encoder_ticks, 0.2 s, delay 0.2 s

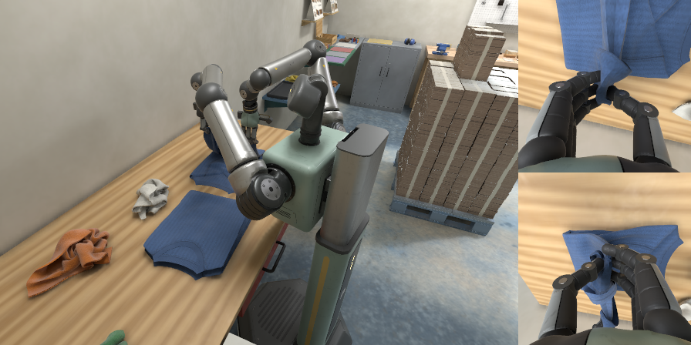R joints 148 28 -113 125 -78 43 71, 393 -159 1032, 4 -17 -98, -28 94 -18, 5, tips 0 -9 143, 23 5 144, 0 14 147, -23 8 145. L joints 129 -14 -125 54 -63 58 90, 604 -109 1031, 3 -16 -99, -27 95 -17, 7, tips 0 11 143, 23 -11 145, 0 -14 147, -23 -10 145. Torso joints 597. Base. Camera -294 783 1635, 47 -69 -55, -81 -58 3
3736,2363,762,3472,1156,2537,2858,5,0,-9,143,23,5,144,0,14,147,-23,8,145,3512,1894,629,2658,1328,2703,3068,7,0,11,143,23,-11,145,0,-14,147,-23,-10,145,597,0,0,2048

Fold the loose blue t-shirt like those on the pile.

3742,2385,749,3476,1143,2535,2844,0,0,-1,139,23,6,144,0,5,144,-23,6,144,3512,1852,597,2616,1360,2740,3084,0,0,3,140,23,-7,144,0,-7,144,-23,-8,144,597,-4,8,2060
